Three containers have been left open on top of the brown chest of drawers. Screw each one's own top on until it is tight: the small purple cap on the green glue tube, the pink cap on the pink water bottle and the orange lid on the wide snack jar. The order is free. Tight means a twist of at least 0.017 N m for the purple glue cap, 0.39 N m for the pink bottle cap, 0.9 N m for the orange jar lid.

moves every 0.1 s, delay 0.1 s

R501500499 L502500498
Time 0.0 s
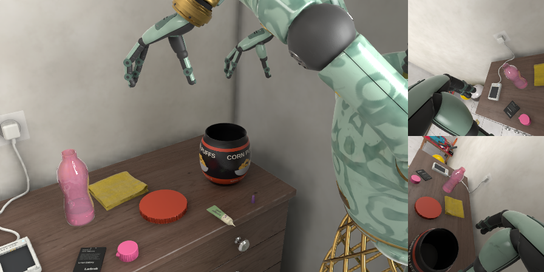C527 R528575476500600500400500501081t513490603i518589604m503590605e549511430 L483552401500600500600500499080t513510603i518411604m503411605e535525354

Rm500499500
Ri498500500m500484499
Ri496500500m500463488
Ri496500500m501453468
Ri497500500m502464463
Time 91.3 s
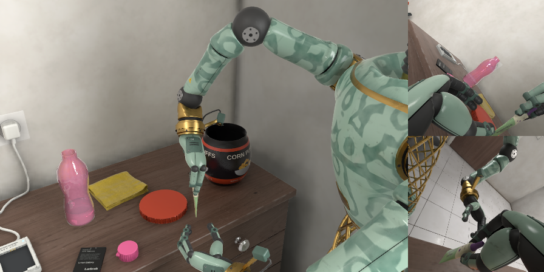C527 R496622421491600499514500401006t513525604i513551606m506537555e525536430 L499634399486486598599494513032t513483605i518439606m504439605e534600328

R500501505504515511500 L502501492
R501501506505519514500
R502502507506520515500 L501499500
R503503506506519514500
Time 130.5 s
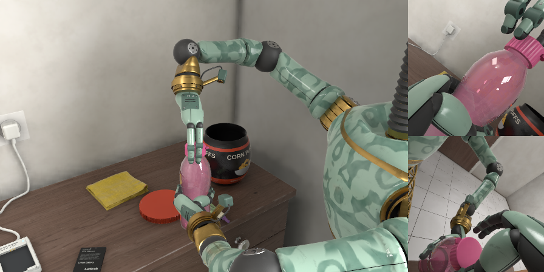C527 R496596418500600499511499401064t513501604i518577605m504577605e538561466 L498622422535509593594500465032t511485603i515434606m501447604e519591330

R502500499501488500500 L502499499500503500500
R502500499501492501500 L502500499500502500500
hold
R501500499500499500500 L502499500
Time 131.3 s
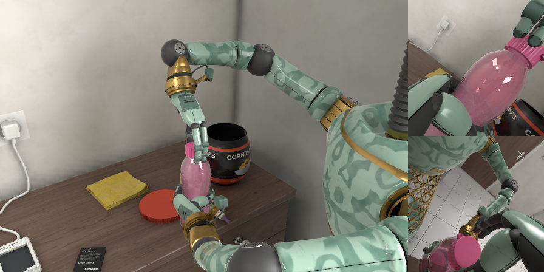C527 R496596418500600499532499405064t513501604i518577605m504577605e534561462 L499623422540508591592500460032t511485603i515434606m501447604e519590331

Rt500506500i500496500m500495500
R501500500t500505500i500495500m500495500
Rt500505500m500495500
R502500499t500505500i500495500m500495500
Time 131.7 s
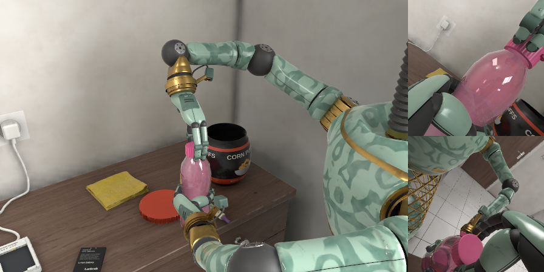C527 R496596419500600499532500405052t513508604i518572605m504571605e535561462 L499623422540508591592500460032t511485603i515434606m501447604e519590331

Rt500505500i500495500m500495500
R502500499501501500500i500495500m500495500
R502500499501503500500t500498500i500495500m500495500
R501500499500507500500t500498500i500495500m500495500 L502499499500498500500t500481497m503518491
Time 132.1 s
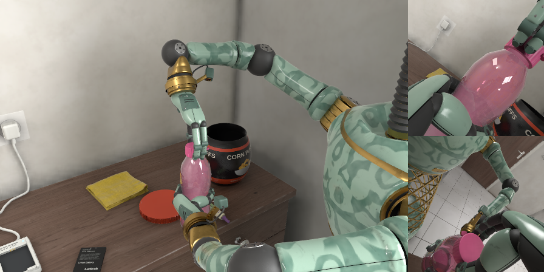C527 R497596419500600500532500405041t512512604i518566605m504565605e535561462 L499623422540508591592500460032t511485603i515434606m501447604e519590331

R501500499500512500500i500495500m500495500 L502499499500496500500
R502500499500517500500i500499500m500495500 L502499500500495500500e501506497
R501500499500522500500t501506500i500497500m500499500 L502499500500494501500e502508495
R501499499500527500500t502519498i499490498m500496499e514501514 L502499499500493501500
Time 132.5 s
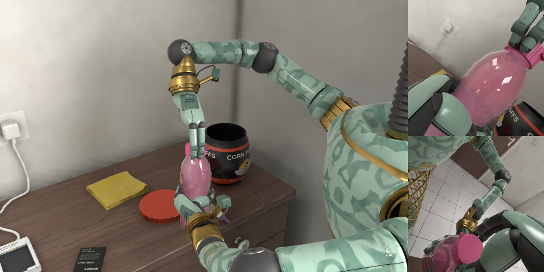C527 R497596419500600500515500401040t512509604i518562606m504560606e538561466 L498623422535508593593500464032t510485603i515434606m501447604e519592330

R501500500500532500500t503529494i499483496m500493497 L502498499500493500500
R501500500500536501500i499483495m500492497 L502499499500492500500
R501500499500538500500t503527493i499480494m500489496 L502499500500491500500
R501500499500539500500t503529491i499478493m500489496 L502499500499491500500e500502503
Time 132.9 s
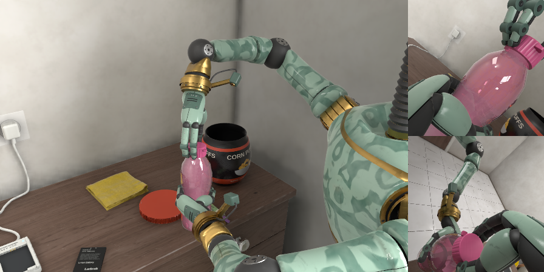C527 R496596420500600500468500405035t512513604i518562606m504560605e546559472 L498622422525508597597500475032t510485603i515434606m501447604e520594329

R501500499500539500500t503530491m500489496 L501499499499491500500
R501500499500538500500t503531491e511483494 L501500499500491500500
R501500499500538500500 L501500500500490500500
R500500499499539500500 L501500500500490500500
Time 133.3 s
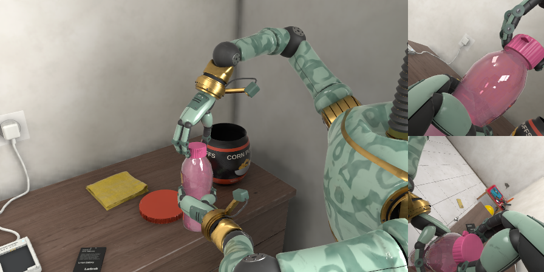C527 R496596420500600501421501439035t511513604i517561605m503559605e554553472 L498622422511508599599500489032t510485603i515434606m501447604e520594330

R500499499499539500500e502475477 L502499500500490500500t502481498m503518492
R501499499500539501500e496481478 L502499500500490500500
R500499499500539501500t508530492 L502500500500490500500t503481498m504517493
R500499499499539501500 L502500501500490500500
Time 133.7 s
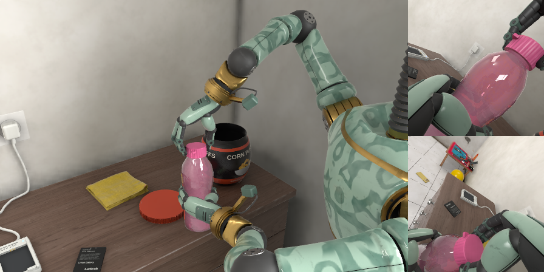C527 R497597420502600501400502500034t507514604i518561605m503560606e555540460 L497622422494508599600501506033t509486603i515434606m500447605e520595334

R500499500500539502500e492485466 L503499501500490499500
R500500500500539502500 L503498500500490500500t501481497i499504500m499513495
R500501500500540502500t509532491i499481494 L503498500500490500500
R500501501501540502500 L503498499501490500500
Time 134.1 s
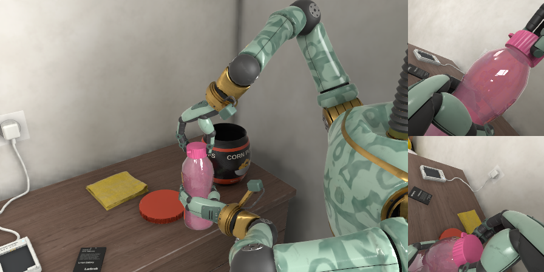C527 R497596420502600500413502549034t509512604i518560605m503559605e553535449 L497623423481509598598500519033t512485604i517433606m507445606e520597338

R500500500501539502500e484501467 L503498499501491501500t501483497m499518492
R500500500501539501500 L502498499500491501500
R500501500502539501500 L502498499500491501500m499519492
R501501500502537501500t513532492 L502499498500491501500
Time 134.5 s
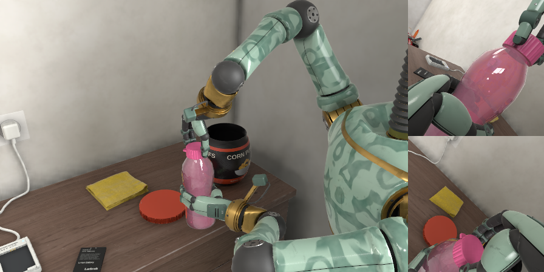C527 R497596420502600498455502589034t507513604i518560606m503559606e547534435 L496623423468509594595500533033t512484604i516432606m505445606e521600343

R502501499502527501500 L502499497500493500500
R501500499500500500500t519531492m500488496 L501500499500500500500
Rt522531491m500488495
R502499500
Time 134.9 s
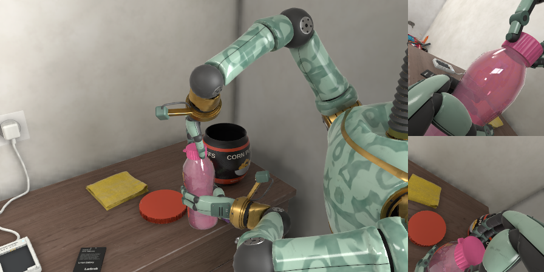C527 R496597420501600498483503599033t501514603i518559606m503560606e544536429 L496623423462509592592500538032t511485603i515433606m502446605e522601345

Rt520532491i499481493
hold
Rt520532491i498480493
R502500499501503500500
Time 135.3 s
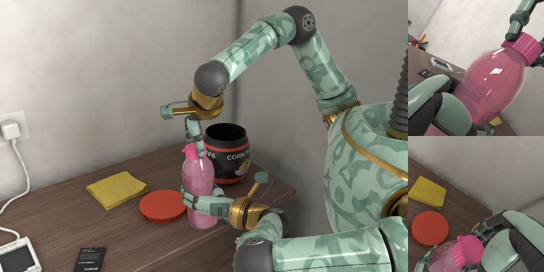C527 R496596420501600497480503598034t505514603i519560606m504560605e545536429 L497623423463509592593500537032t512485603i515433606m502447605e522601345

R502500499501505500500t521532490
R502499499501509500500
R502499499501513500500
R501500499502515500500
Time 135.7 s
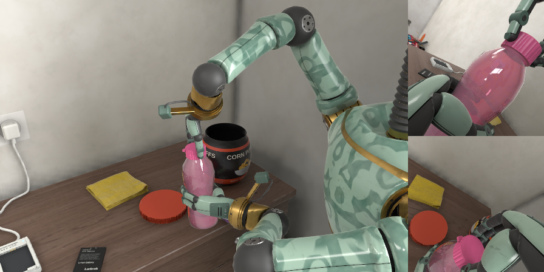C527 R496596420501600497485503599034t505514603i518560606m504560605e545536428 L497623423463509593593500537032t512485603i515433606m502447605e522601345

R501500499502516500500
R502500499501515499500
R502500500501512499500 Lt499482497
R502500500501508500500
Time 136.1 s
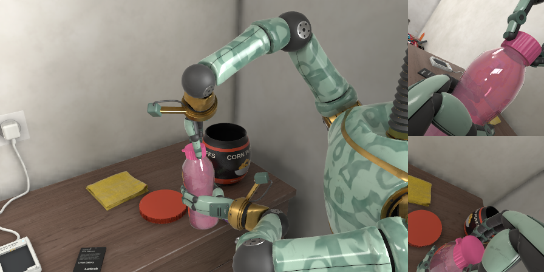C527 R496596420500600497504503600033t503514603i518559606m504560605e542538425 L497623423464509593593499536032t512485603i515433606m502448605e521601344

Re494505500
hold
L501499499
Rt522531491
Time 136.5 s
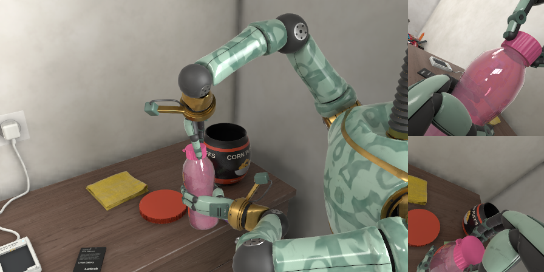C527 R496597420500600497508503600033t502514603i518559606m504560605e541539426 L497623423465509593593499536032t512485603i515433606m502448605e521601344

Rt513515499i499491498m499494499
Rt501500500i500501500m500500501
Rt502498500i500502500m500501500
Rt503497500i499503500m500502499 Lt499481498i502505500m503516492
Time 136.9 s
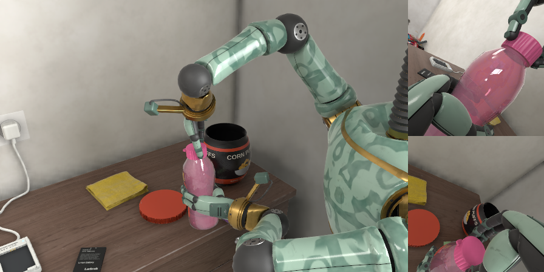C527 R496596420500600497509503600033t499514602i519559606m504561606e541539426 L497623423464508593593500536032t511485603i515433606m502448605e521601344

Rt503496501i500503500m500503499
Rt506492501i500510499m500508499
Rt510485501i500516499m500518499 Lt499480497m498511496
Rt511488502m500513500 Lt501479497
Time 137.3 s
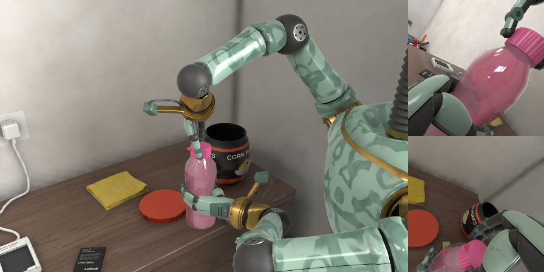C527 R496596420500600498511502599044t501509603i518564606m504565605e541539425 L497623423462509592593500538032t510486604i518434606m508448605e522601345

Rt507495501i499508500
Rt504501501 Lt503480497m498517492
R502500499499497501500
R502500499496493502500t501502500 L501500499500501500500
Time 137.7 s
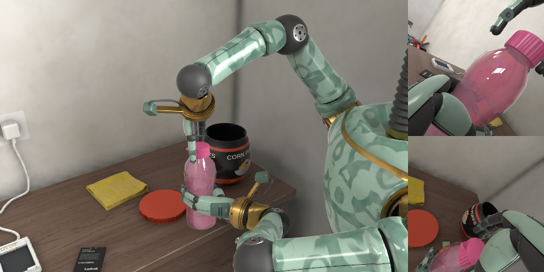C527 R496596420500600498511502599066t512499604i518578605m504578605e541539425 L497623423462509592592500538032t510485604i517434606m504447605e522601345

R502499500493489503500 L501499499500502500500m502517492
R502499501491486504500 L501499499500502500500
R501500502489482506500 L501500499500503500500
R501500502487478507500 L501500499500504500500
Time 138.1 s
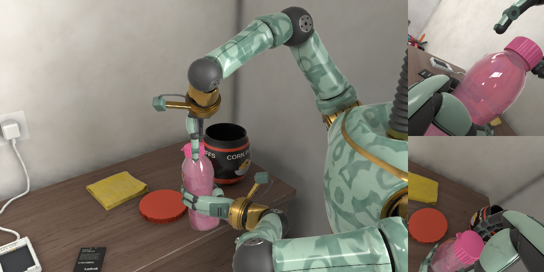C527 R497596420497599488495511599064t512501604i518578605m504578605e545536431 L497623423464509593593500536031t512485604i515434606m500449604e521600344

R501500501485476508500e514501542 L501499499500504500500t501484498i501501501m504515494
R501500501485475508500 L501499499500504500500t500489499i501497500m504513494
R501501502485475507500 L501500499500505500500m504514494
R501501501485475507500 L501499499500505500500i501500500m503513494
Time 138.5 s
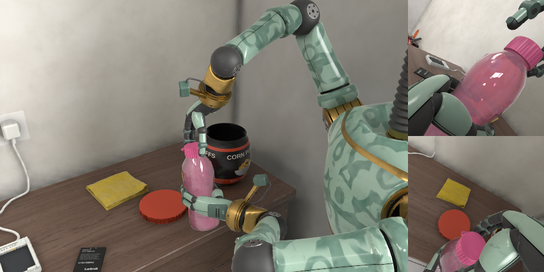C527 R496596420494594465459530586064t512501604i518578605m504578605e552535449 L497623423470509595595500530033t512486604i515431606m501449604e521599342

R500501501485475508500 L501499499500505500500m502512495
R500500501485476508500 L501500499500505500500
R500500501485476508500e503535537 L501500499500505500500
R500501500485475508500 L500499498500505500500
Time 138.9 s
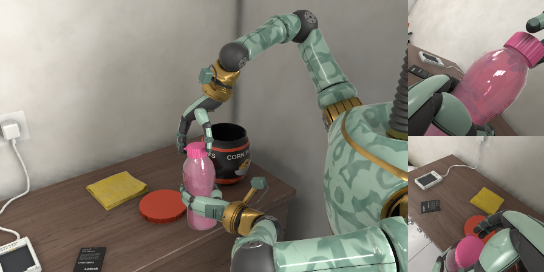C527 R496596420502582443427540555064t512501604i518578605m504578605e557545467 L497623423477509597597500523034t512486604i516430606m504448604e520598339

R499502501485475507500 L500499498500505501500
R499501500485475507500 L501500498500505501500
R500501500486475508500 L501500498500506500500t500487498i500502500
R500501500486475508500 L501499499500506500500t500486498i500503500
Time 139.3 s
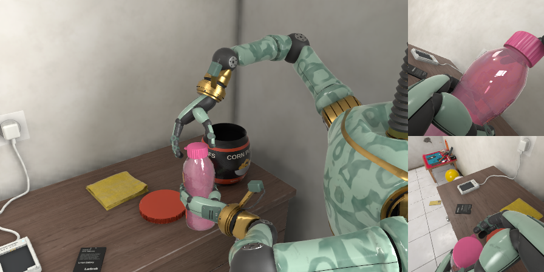C527 R496596420521566428408538508064t512501604i518578605m504578605e557563479 L497623423486509599599500514034t512486604i516430606m504448604e520596336

R499501500485475508500 L501499499500505500500
R499501499485475508500 L501499499500505500500t500486499m500513495
R500501498485475508500 L501499499499505500500
R500501498485475508500 L501500499500505500500
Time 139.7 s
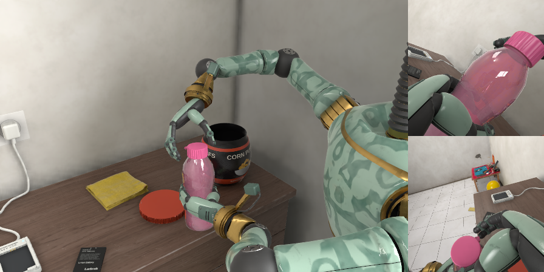C527 R496597421539554426408527471064t512501604i518578605m504578605e552569480 L498623423493509599600500507033t512485604i516431606m504448604e520595335

R500501498487478508500 L501499499500504500500
R501500498489482506500 L501499498500504500500
R501500498492487504500 L501499498500504500500
R501500498495492503500 L501499499500503500500
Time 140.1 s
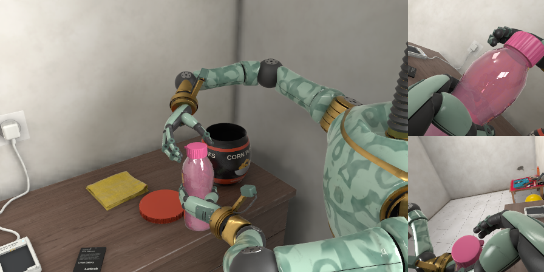C527 R496597421558544432422508439064t512501604i518578605m504578605e542574475 L498623423500509600600500500034t512486604i516431606m504448605e519594333

R502500498497495502500 L502499500500502501500
R502500498497495502500 L502499500500502501500
L501500499
hold
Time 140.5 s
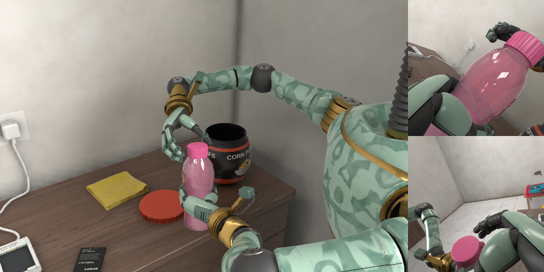C527 R496597420563542435428501430064t512501604i518578605m504578605e538576472 L498623423504509600600501496034t512486604i516431606m504448605e519594332

R502500499500499500500
hold
hold
Rt500501500i500499500m500499500
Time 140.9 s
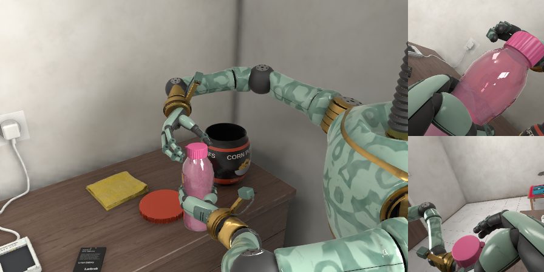C527 R496597420564542436429500429064t512501604i518578605m504578605e538576471 L498623423504509600600500496034t512486604i516431606m504448605e520594332

R503498498t500505500i500495500m500495500
R505498496
Rt500505500i500495500m500495500
R503499498t500505500i500495500m500495500
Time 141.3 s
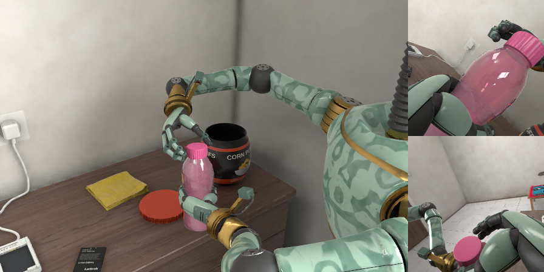C527 R497596420564542436429500429058t513504604i518574605m504575605e538576472 L498623423504509600600500496034t512486604i516431606m504448605e520594332

R502499499t500505500i500495500m500495500
Rt500505500i500495500m500495500
Rt500505500i500495500m500495500
Rt500504500i500495500m500495500 Lt501485498i501502500
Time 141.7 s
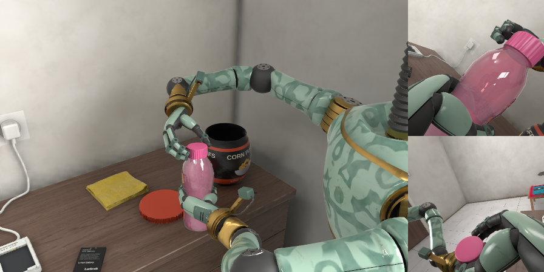C527 R497596420564542436429500429047t513510604i517569605m504569605e539576472 L498623423504509600600500496034t512486604i516431606m504448605e520594332

Rt500504500i500495500m500495500
Rt500499500i500495500m500495500
Ri501500500m500499500
Rt501512499i500494499m500497499
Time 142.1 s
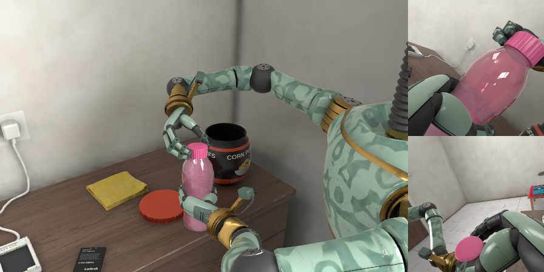C527 R497596420564542436429500429040t513512605i517563605m504564606e539576472 L498623423504509600600500496033t512485604i517432606m504448605e520594332

Rt502524495i500488497m500494498 Lt501483497i500504500m500514494
Rt503532491i499482495m500490497 Lt502480496i500506500m500515493
Rt502529491
Rt503529491i499480495m500487497 Lt501482497
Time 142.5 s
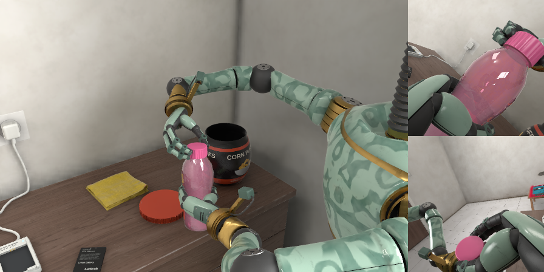C527 R497596420564542436429500429036t513515604i518562605m504564605e539576472 L498623423504509600600501496031t513484603i517433606m503448605e519594332

Lm501515494
hold
Lt500486498i500504500m501511496
Lt500495500i500501500m500504499
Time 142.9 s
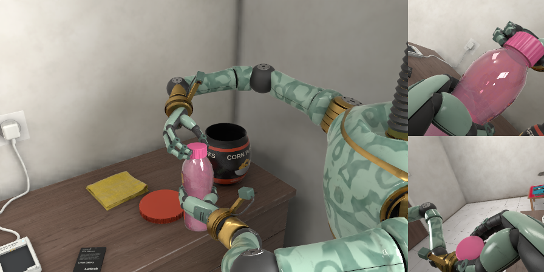C527 R497596420564542436429500429036t513515604i517562605m504564605e539576472 L498623423504509600600501496031t513484603i517433606m504448605e520594332

Lt500501500i500499500m499500500
Lt500501500i500497500m499498500
Lt500502500i500496500m500498499
Lt500502500i500496500m500497499
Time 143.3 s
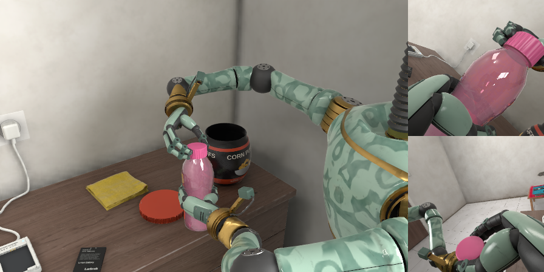C527 R497596420564542436429500429036t513515604i517562605m504564605e539576472 L498623423504509600600500496036t513488604i517431606m503446605e519594332

Lt500512501i500488500m500482500
Lt500520500i501482498m500470500
Lt500524497i501483497m500469500
Lt500514498i501491498
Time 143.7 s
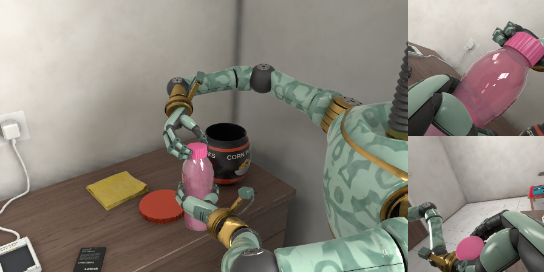C527 R497596420564542436429500429036t513515604i517562605m504564605e539576472 L498623423504509600600500496061t513498605i517419606m503430606e519594332

Lt500505499
Lt500499501i500501501
hold
hold
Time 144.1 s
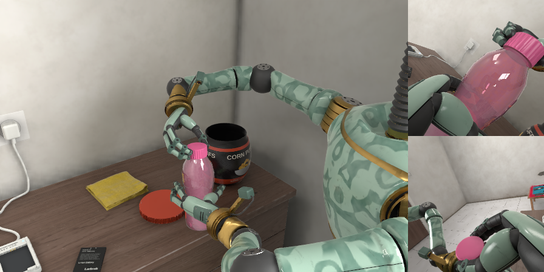C527 R497596420564542436429500429035t513515604i517562605m504564605e539576472 L498623423504509599600500496080t513512603i518410604m503410605e519594332

L501499498
L501498490
L500498481
Rt502529491 L500497473
